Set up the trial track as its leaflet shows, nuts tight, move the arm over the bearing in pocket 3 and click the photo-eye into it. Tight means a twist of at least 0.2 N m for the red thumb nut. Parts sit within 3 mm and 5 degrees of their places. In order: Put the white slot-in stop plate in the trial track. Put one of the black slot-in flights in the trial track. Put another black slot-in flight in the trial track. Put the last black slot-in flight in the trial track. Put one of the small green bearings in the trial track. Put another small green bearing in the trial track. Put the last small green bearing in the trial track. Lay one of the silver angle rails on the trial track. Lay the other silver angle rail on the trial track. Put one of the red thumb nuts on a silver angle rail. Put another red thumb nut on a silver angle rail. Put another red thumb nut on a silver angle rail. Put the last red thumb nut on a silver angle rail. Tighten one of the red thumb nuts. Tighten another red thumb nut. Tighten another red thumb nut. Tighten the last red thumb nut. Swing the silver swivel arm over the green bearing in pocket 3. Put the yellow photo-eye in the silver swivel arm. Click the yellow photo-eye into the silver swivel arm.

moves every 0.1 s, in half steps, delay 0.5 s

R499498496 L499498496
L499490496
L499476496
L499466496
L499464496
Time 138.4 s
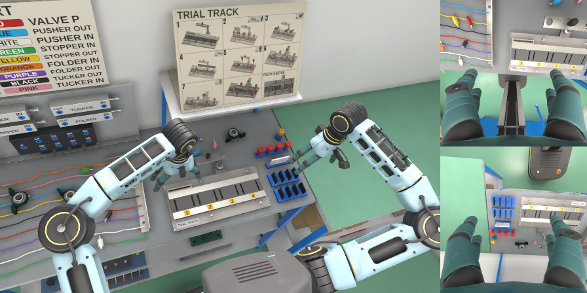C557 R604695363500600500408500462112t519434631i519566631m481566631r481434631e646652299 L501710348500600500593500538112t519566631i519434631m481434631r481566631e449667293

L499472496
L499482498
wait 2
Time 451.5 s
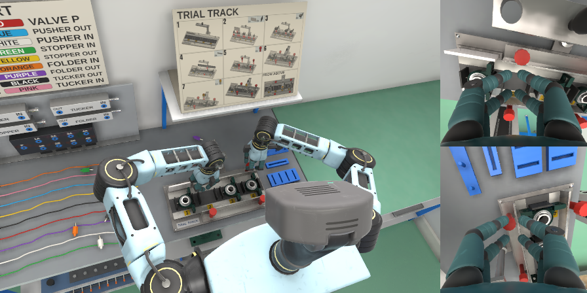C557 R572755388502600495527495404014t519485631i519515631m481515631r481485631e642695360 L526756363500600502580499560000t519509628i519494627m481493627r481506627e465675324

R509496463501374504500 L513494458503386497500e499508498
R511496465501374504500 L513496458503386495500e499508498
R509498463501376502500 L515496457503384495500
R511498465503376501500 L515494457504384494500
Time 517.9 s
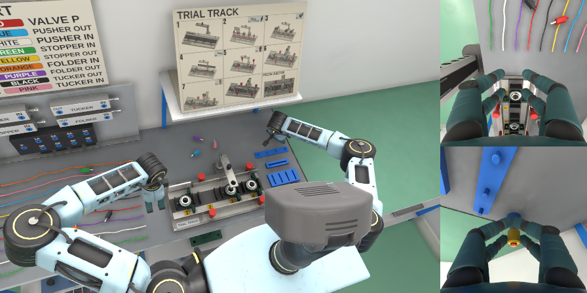C557 R607766435533587537425500567000t518493627i519504626m481517630r481483631e639688364 L483741340500600500468500595026t519521631i519478631m481479631r481521631e436659286

R501496497
R501484497m500494498r500505498
R499468496503500501500r500506498
R487458479512500511500m500493498
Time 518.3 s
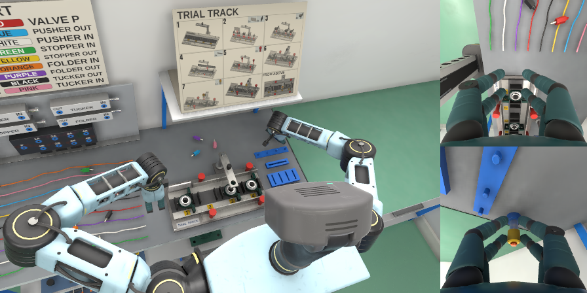C557 R607766435533587537425500567016t518484631i519516631m481518632r481482632e639688364 L483741340500600500468500595026t519521631i519478631m481479631r481521631e436659286

R473458458522504522500r500507498
R462464443525524536500m500493498
R458472438520546548500m500492497r500507497
R459476440513564557500r500508497
R460478444505572559500
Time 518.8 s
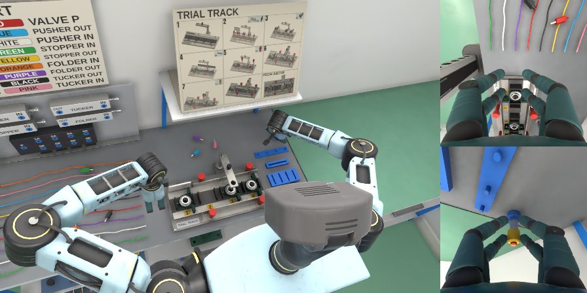C557 R606762434531586540425496567016t518484631i519516631m481518632r481482632e641687364 L483741341500600500468500595026t519521631i519478631m481479631r481521631e436659286

R461478446498576558500m500492497r500509497
R461478447496578556500m500491497
R463478447493580555500
R463478447490582554500r500510496
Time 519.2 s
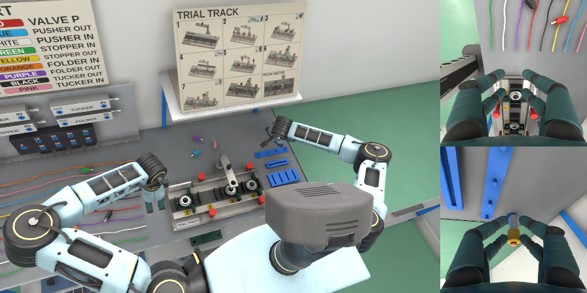C557 R600757426520588544443474578016t518484631i519516631m481518632r481482632e649685359 L484741340500600500468500595026t519521631i519478631m481479631r481521631e436659286

R463480447487582551500m500490497
R463480447485582549500r500511496
R461480447482582546500m500490496
R461478447479582545500m500489496
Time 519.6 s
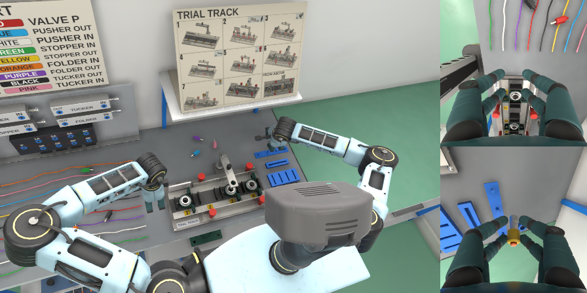C557 R594754417508593537490464593016t518484631i519516631m481518632r481482632e653686357 L483741340500600500468500595026t519521631i519478631m481479631r481521631e436659286

R463478447477584544500r500511496
R463478447476584542500r500512496
R463478447473584539500m500488496
R463480447470582537500
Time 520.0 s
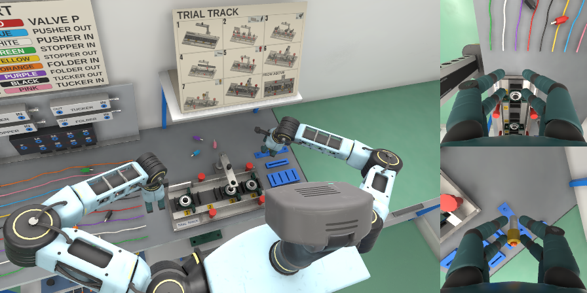C557 R588751409497596528541475588016t518484631i519516631m481518632r481482631e655686355 L483741340500600500468500595026t519521631i519478631m481479631r481521631e436659286

R463480447467582534500r500513496
R461480446465582533500e508500493
R461478447462582532500m500487496e505496496
R461478447460582530500m500487495r500514495
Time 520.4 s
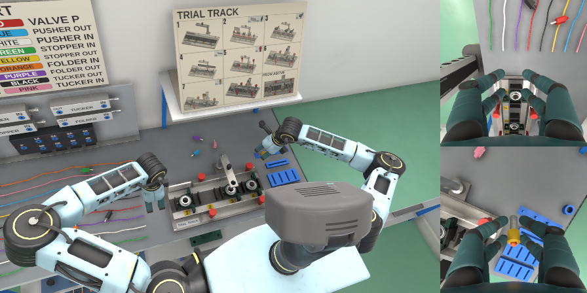C557 R581747399484597519583503556016t518484631i519516631m481517631r481482631e657687353 L484741340500600500468500595026t519521631i519478631m481479631r481521631e436659286

R463480447456582527500
R463480447454582526500m500486495
R463480447451580525500
R463480447450580521500r500515495
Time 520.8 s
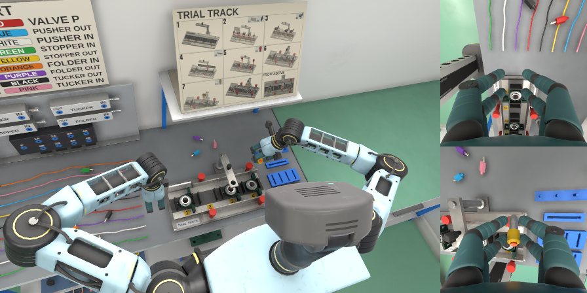C557 R574744391472596510596527512016t518484631i519516631m481518632r481483631e658687352 L483741340500600500468500595026t519521631i519478631m481479631r481521631e436659286

R463480447447578518500m500485495
R461482446446576514500
R458486444442576509500m500485494r500515494
R458490444441572501500r500516494
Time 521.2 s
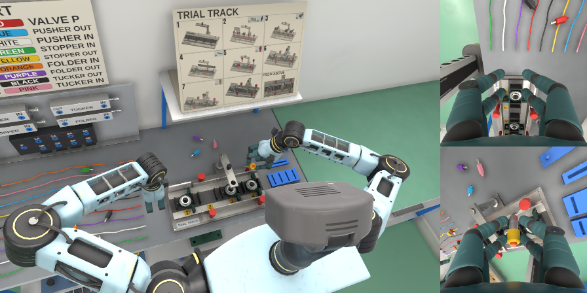C557 R569741383462593502587536467016t518484631i519516631m481517631r481483631e659687351 L483741340500600500468500595026t519521631i519478631m481479631r481521631e436659286

R463492451448562496500m500484494
R470494460458550493500
R480496473470532493500
R491498484m500483494
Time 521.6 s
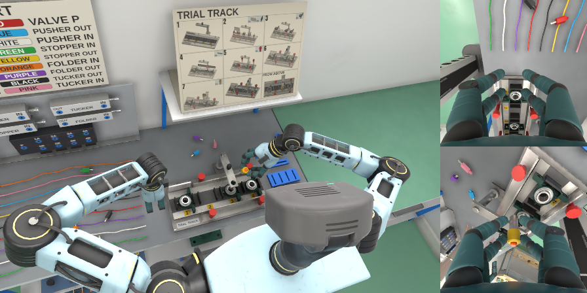C557 R563739375454588493561526425016t518484631i519516631m481517632r481483632e659689350 L483741340500600500468500595026t519521631i519478631m481479631r481521631e436659286

Rr500517494
Rm500483493r500517493
hold
Rr500518493
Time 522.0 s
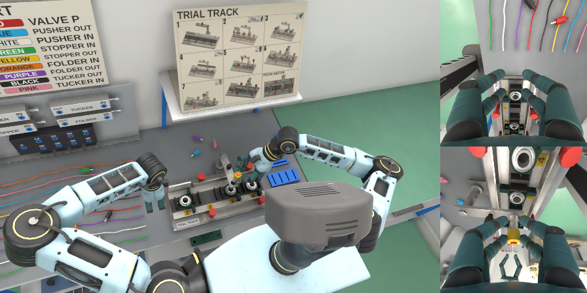C557 R557738367453587484534501406016t518484631i519516631m481517631r481483632e656691352 L483741340500600500468500595026t519521631i519478631m481479631r481521631e436659286

Rm500482493
R502502499
R502504499
R502506499r500519492
R502510499
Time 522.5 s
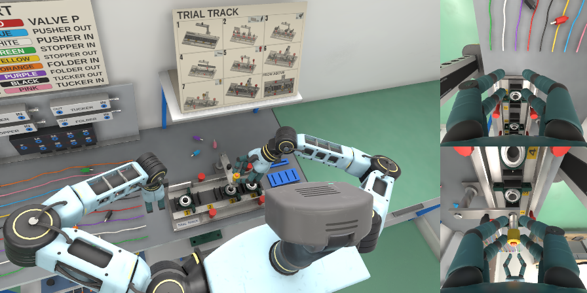C557 R557738367453587483533499406016t518484631i519516631m481517631r481483632e655691353 L483741340500600500468500595026t519521631i519478631m481479631r481521631e436659286

R502518499m500481492
R501524497
R501526497
R501526497r500520492
R501526497m500480492
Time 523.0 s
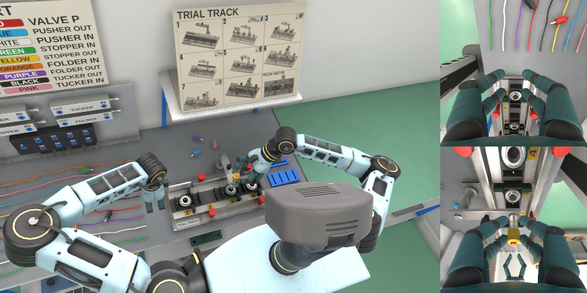C557 R557739367453587483533499406016t518484631i519516631m481517631r481483631e655692353 L483741340500600500468500595026t519521631i519478631m481479631r481521631e436659286

R501526497r500520491
R501526497
R501522497
R501514497m500479491r500521491
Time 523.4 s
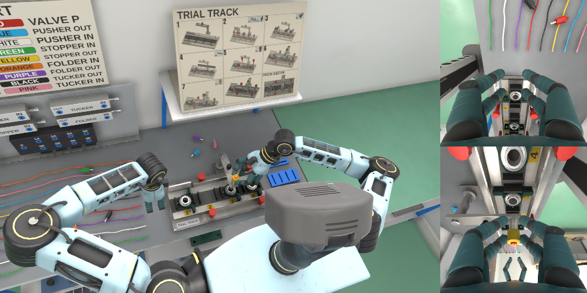C557 R557743367453587483533499406016t518484631i519516631m481517631r481483631e655693352 L483741340500600500468500595026t519521631i519478631m481479631r481521631e436659286

hold
hold
hold
Rt500488500i500512500m500491494r500509494
